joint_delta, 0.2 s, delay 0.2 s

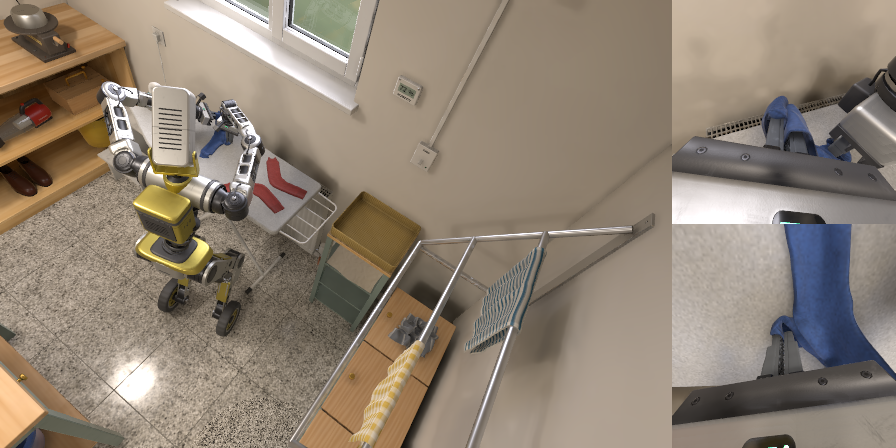R joints 98 -11 -103 43 -73 83 -127, 528 80 893, 0 6 -100, 1 100 6, 4. L joints -58 136 38 100 -50 -3 -25, 597 156 958, 70 -56 -45, -66 -74 -10, 4. Torso joints 330. Base. Camera -681 -676 2195, 60 6 -80, 33 -93 18

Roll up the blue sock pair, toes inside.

R497488500483500502495502 L501501499500501499500496
